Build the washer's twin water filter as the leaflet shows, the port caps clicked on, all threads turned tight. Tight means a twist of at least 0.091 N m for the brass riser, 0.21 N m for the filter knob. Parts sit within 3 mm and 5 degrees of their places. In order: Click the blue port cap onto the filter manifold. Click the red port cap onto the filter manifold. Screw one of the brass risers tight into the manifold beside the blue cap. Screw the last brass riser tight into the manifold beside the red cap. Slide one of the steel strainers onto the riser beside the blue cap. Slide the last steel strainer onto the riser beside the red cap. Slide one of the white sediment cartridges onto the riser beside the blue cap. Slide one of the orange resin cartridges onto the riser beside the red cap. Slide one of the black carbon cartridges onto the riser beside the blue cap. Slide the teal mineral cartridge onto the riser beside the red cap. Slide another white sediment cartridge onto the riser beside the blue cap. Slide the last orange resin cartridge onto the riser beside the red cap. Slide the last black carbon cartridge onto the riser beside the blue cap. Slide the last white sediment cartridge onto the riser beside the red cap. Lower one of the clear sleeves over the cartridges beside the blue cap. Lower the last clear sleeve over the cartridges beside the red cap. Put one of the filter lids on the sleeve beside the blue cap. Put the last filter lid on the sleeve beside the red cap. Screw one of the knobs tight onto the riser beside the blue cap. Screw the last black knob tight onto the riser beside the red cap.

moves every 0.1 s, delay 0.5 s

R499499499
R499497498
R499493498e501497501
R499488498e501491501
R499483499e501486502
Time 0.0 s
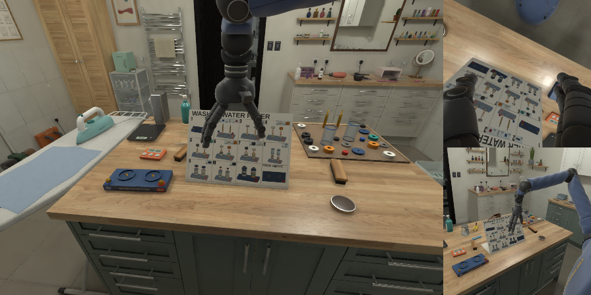C530 R508567384500600500403500474152t500408677i515590678m485590678e604461336

R499480499e501483502
R499476498e501481501
R499473498e501480500
R499475499e501480501
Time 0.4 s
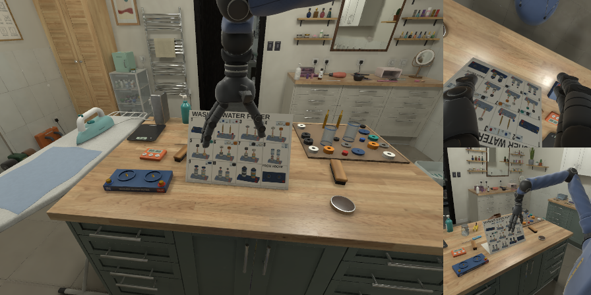C530 R508566384500600499403500474152t500408677i515590678m485590678e604461335

R499477499e501480501
R499478499e501481501
R499478498e501482501
R499480498e501483502
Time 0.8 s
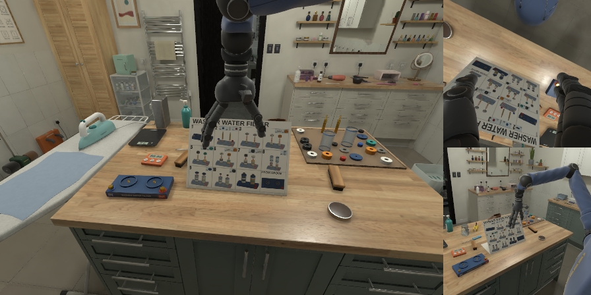C530 R507565384500600500403500474152t500408677i515590678m485590678e604460335

R499479498e501482502
R500480499e501482502
R499479499e501482501
R499479498e501483501
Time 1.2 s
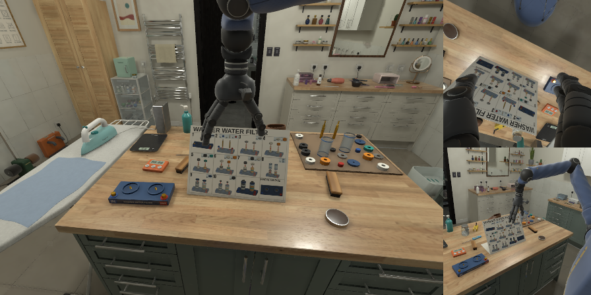C530 R507565384500600499403500474152t500408677i515590678m485590678e604460335

R499480498e501483502
R499480498e501482502
R499479499e501482502
R499477498e501482501
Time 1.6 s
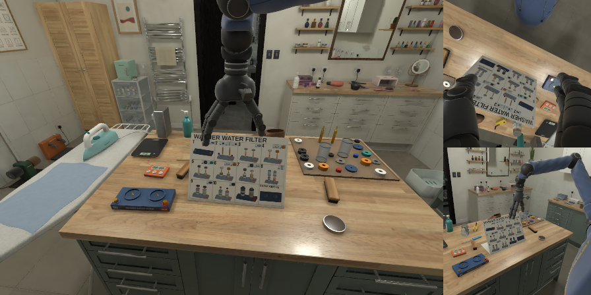C530 R507565384500600499403500474152t500408677i515590678m485590678e604460335

R499478498e501482501
R499479498e501482502
R499480499e501482502
R499479499e501482502
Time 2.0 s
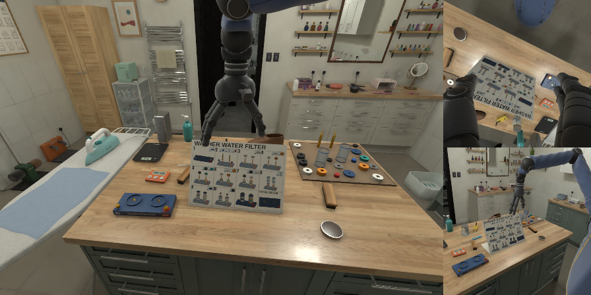C530 R507565384500600500403500474152t500408677i515590678m485590678e604460335

R499479498e501482502
R499482498e501483503
R499488498e501487503
R499493498e501494503
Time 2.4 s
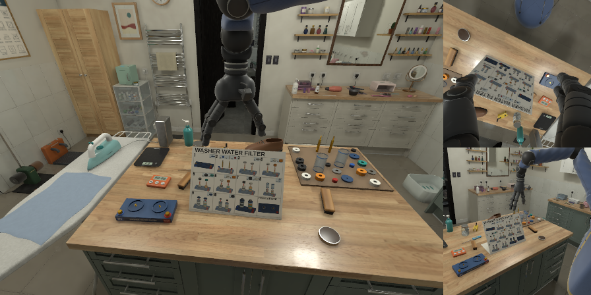C530 R507565384500600500403500474152t500408677i515590678m485590678e604460335

hold
hold
hold
hold
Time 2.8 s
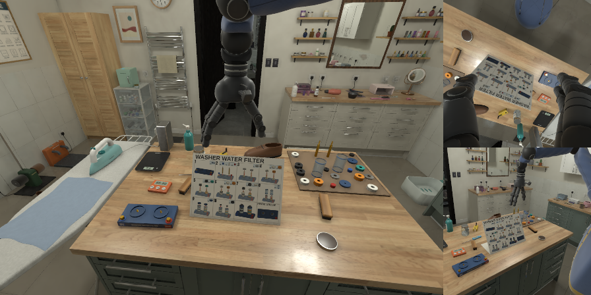C530 R507567384500600500403500474152t500408677i515590678m485590678e604461335

hold
B502498500
B507493502
B516485504
B525476506
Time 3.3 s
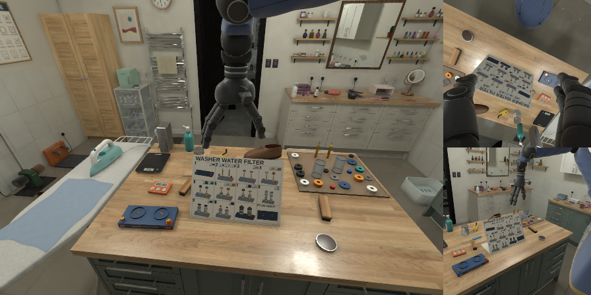C530 R507567383500600499403500474152t500408677i515590678m485590678e604461335

B532468507
R501500502 B538463509
B542459510
B544456510
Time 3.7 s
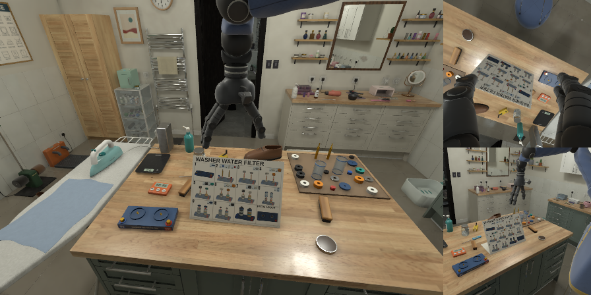C530 R508566384501600500403501474152t500408677i515590678m485590678e605461337

B545456510
B544458510
B540461510
B535466509
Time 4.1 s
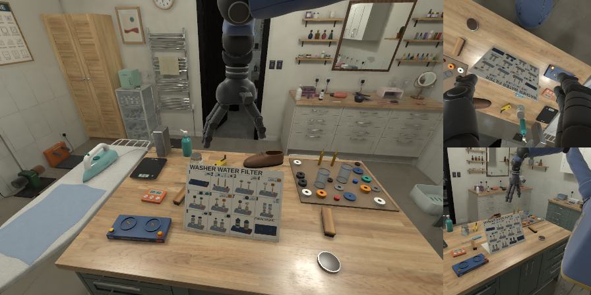C530 R508567384500600499403500474152t500408677i515590678m485590678e603461332

B528473507
B520480504
B511488502
hold
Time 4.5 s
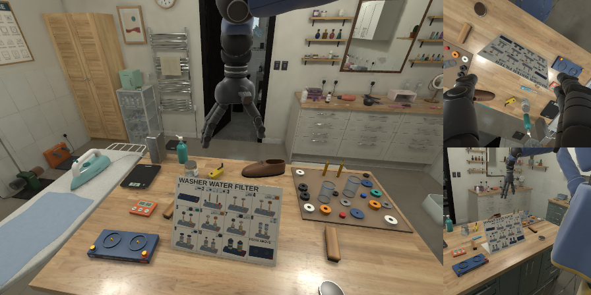C531 R507567383500600499403500474152t500408677i515590678m485590678e604461335

hold
hold
hold
hold
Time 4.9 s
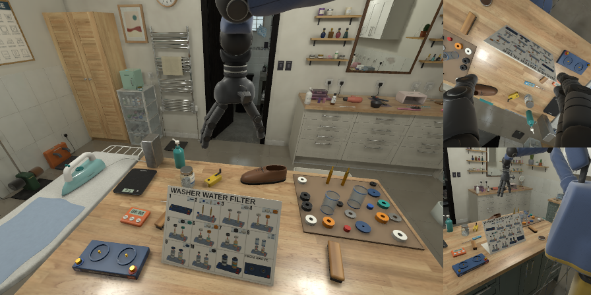C531 R507567382500600499403500474152t500408677i515590678m485590678e603460333

hold
hold
hold
hold
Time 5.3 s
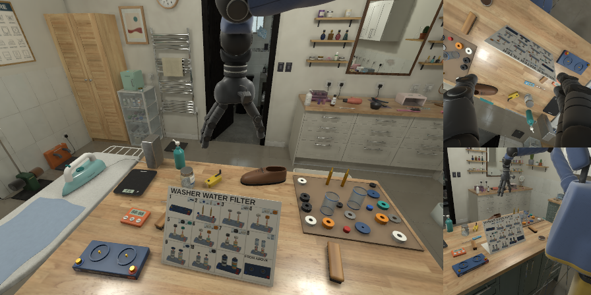C530 R507566384500600500403500474152t500408677i515590678m485590678e604461336

hold
R509504504500499500500t500507500i500493500m500493500
R520510510500498500500t500512500i500488500m500488500
R529515515500498500500t500511500i500489500m500489500
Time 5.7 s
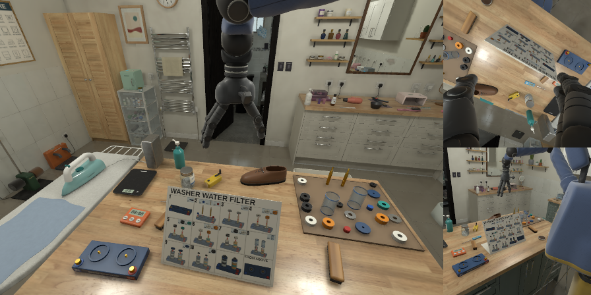C530 R507567383500600499403500474152t500408677i515590678m485590678e604461335

R534518517500497500500t500509499i500490499m500490499e521514500
R535518517500497500500t500507499i500489499m500489499e521514499
R534517517501497499500t500506500i500489500m500489500e520515500
R534518517501497499500t500506500i500488500m500488500e519515501
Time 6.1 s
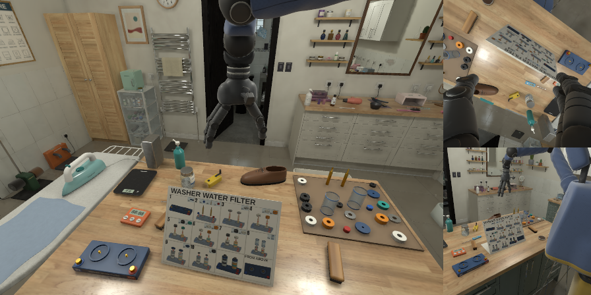C530 R514570387500600499404500472140t500418677i515580679m485580679e608463336

R534518517501497499500t500507500i500488500m500488500e519515501
R535518517501496499500t500508500i500488500m500488500e519516500
R536518516501496500500t500508500i500488500m500488500e519517499
R537518515501497500500t500509500i500488500m500488500e519516498
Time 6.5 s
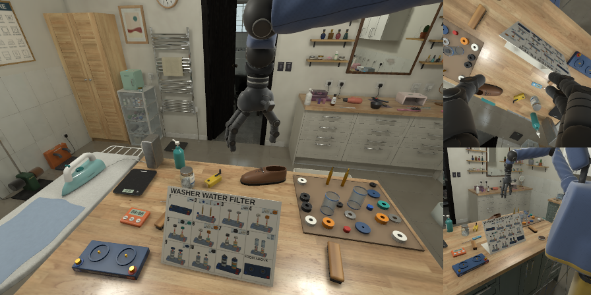C530 R527577394500600499405500468120t500426677i515569678m485569678e616469335

R537518512501497499500t500509500i500488500m500488500
R537518511501496499500t500509500i500488500m500488500
R537518511500496499500t500509500i500488500m500488500
R537518510501496500500t500510500i500488500m500488500e525529499
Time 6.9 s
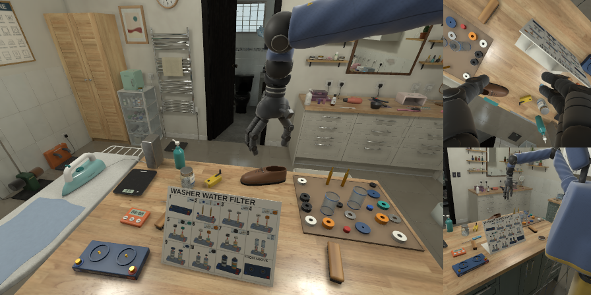C530 R543586403500600499407500463097t500435677i515554678m485554678e625475335

R538518508501496500500t500512500i500488500m500488500e526531498
R540519507501497499500t500512500i500494500m500494500e522524496
R538518506501497499500t500512500i500495500m500495500e517518495
R538518506500496499500t500512500i500496500m500496500e517517494
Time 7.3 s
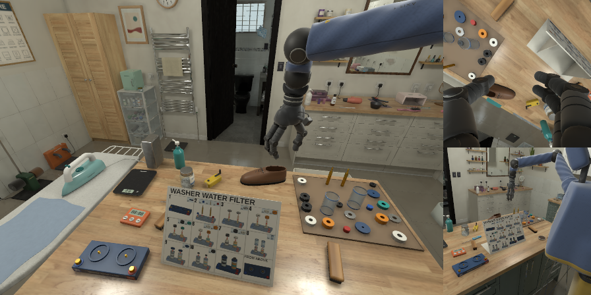C530 R560595409500600499410500457071t500446677i515540678m485540678e633483333

R538518505500496499500t500512500e520525495
R539518505501496499500t500507498i500493498m500493498e523531494
R540519504501496500500t500503500i500499500m500499500
R540519503500496500500t500506498i500496499m500496499
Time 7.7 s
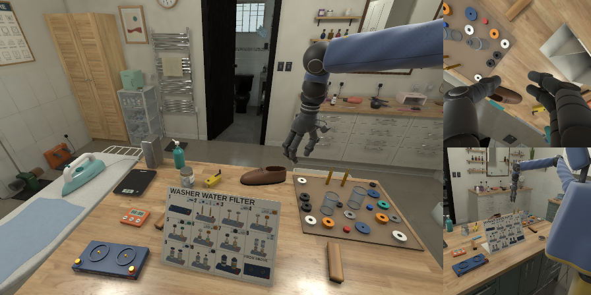C530 R577605413500600500412500452047t500460677i515530678m485530678e644493331

R539518503500496499500t500513497i500492498m500492498e516523493
R538517503501496499500t500500501i500502501m500502501e516528494
R538518502501496499500e515525493
R540519502501496499500
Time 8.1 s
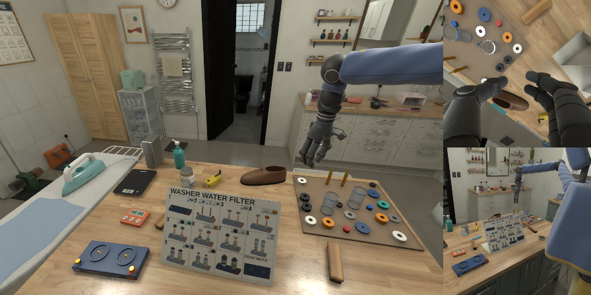C530 R595613416499600500415499447030t500471676i515524677m485524677e653504327

R540518501501496499500e513525493
R540518501500497499500t500499500e512524493
R539518501500497500500
R539518501501496499500e509519494
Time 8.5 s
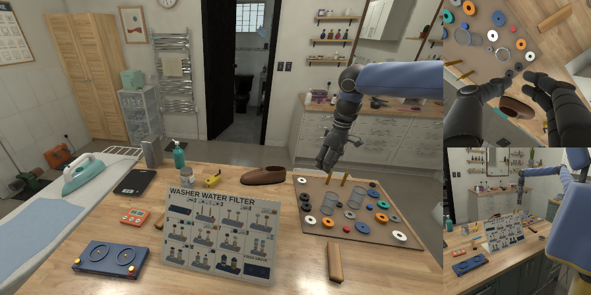C530 R612622418500600499419499441026t500475676i515524678m485524678e661514323

R539518501501496499500e509522494
R540518501500496499500
R540518502500497499500e504518499
R539518502501497499500e504519499
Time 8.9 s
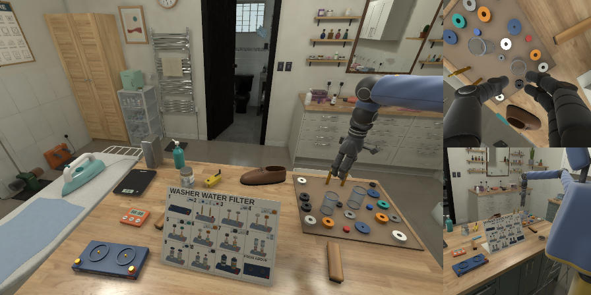C530 R632632420499600499423499436031t500472677i515526678m485526678e666524320

R539519500501497499500
R538518501501496499500
R538519501501497499500
R536522501501497500500
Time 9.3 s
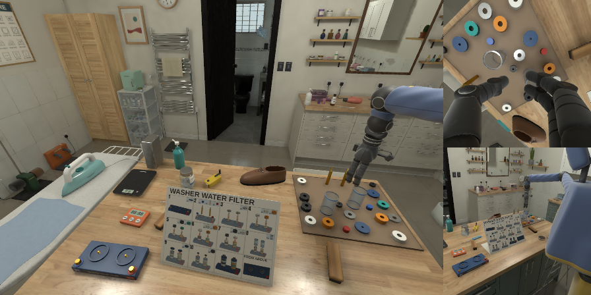C530 R648640421499600499426499432031t500472677i515526678m485526678e669532317

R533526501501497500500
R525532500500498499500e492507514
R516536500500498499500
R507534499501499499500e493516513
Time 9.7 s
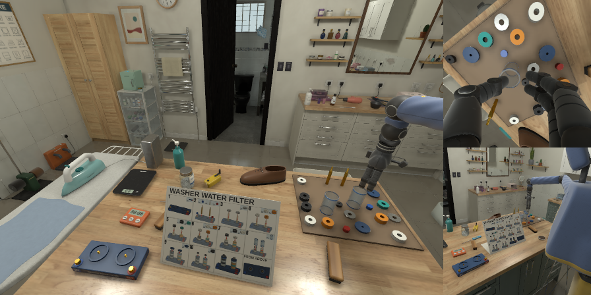C530 R666649422500600499430499429031t500472677i515526678m485526678e670537317

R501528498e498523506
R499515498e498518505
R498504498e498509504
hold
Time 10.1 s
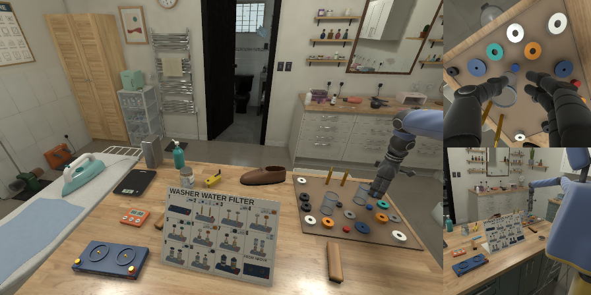C530 R677665423499600499433499426031t500472677i515526678m485526678e668541321

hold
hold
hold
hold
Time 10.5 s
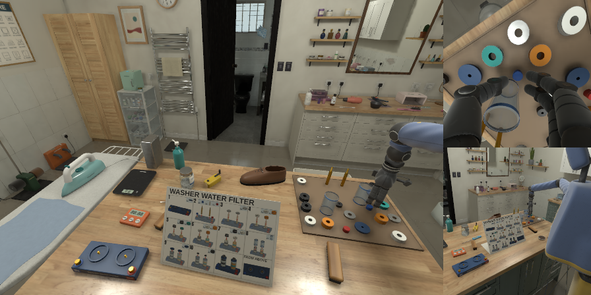C530 R678673423500600500433500426031t500472677i515526678m485526678e668547321

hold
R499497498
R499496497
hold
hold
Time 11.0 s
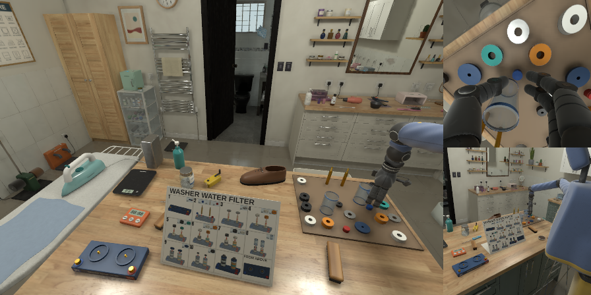C530 R678673423500600500433500426031t500472677i515526678m485526678e669547321

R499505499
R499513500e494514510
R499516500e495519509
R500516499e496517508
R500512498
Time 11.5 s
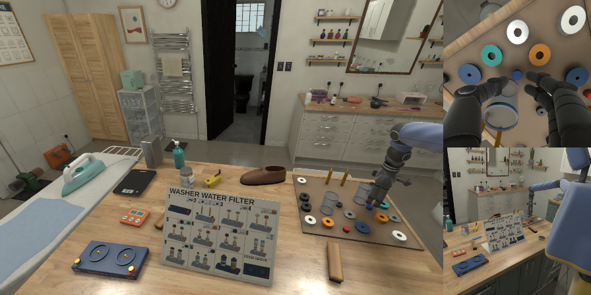C530 R678672423500600500433500426031t500472677i515526678m485526678e669547320

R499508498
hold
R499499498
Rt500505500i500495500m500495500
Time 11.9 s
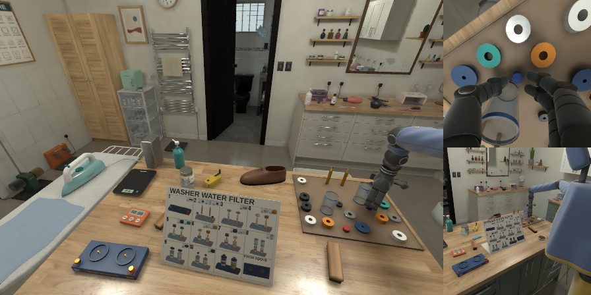C530 R678680423500600500433500426031t500472677i515526678m485526678e668552322

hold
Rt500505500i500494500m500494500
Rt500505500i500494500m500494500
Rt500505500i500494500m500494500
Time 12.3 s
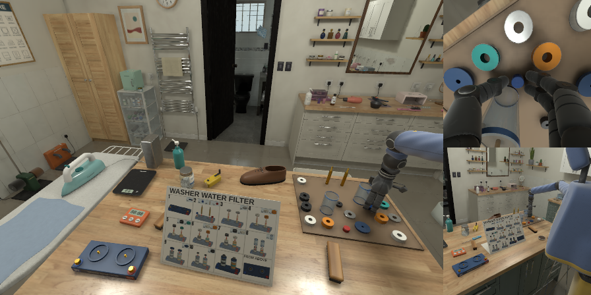C530 R678682423500600500433500426031t500472677i515526678m485526678e668553322

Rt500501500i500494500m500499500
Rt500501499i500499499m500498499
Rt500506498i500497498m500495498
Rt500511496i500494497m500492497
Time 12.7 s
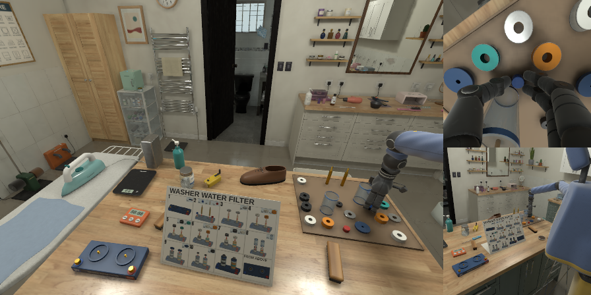C530 R678682423500600500433500426020t500478677i515520678m485520678e668553322

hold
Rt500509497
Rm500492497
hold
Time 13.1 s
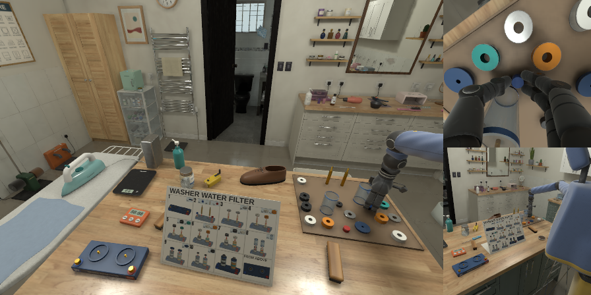C530 R678682423500600500433500426017t500478677i515517678m485519678e668553322

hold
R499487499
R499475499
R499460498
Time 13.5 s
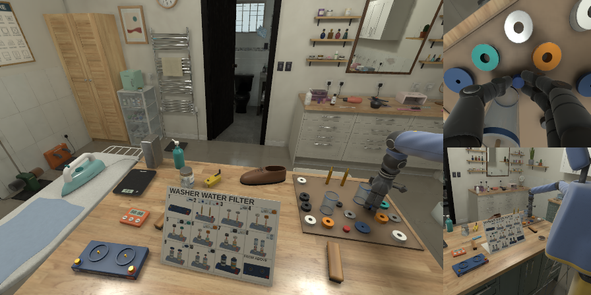C530 R678682423500600500433500426015t500480676i515517678m485519678e668553322

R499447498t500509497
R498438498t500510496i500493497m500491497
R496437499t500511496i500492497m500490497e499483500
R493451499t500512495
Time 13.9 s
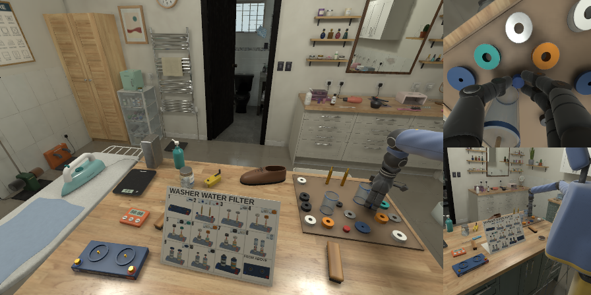C530 R678677423500600500433500426015t500480676i515517678m485519678e669552320

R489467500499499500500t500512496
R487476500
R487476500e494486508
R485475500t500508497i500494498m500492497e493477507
